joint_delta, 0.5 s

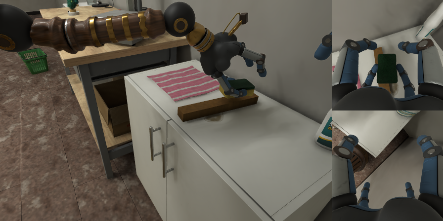R joints 39 56 -60 87 51 -111 122, 764 -278 295, 1 2 -100, -3 -100 -2, 195, tips 0 -110 179, 109 0 179, 0 109 179, -109 0 179. L joints 29 26 -56 83 14 -46 145, 871 53 132, 73 -28 -62, 16 -82 56, 87, tips 0 53 179, 53 0 179, 0 -53 178, -53 0 179. Torso joints 509. Camera 354 -333 414, 41 71 -57, 86 -50 0

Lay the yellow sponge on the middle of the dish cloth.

R500500500500500500500500 L576447539544424470527498t500500500i500500500m499502500r502499499
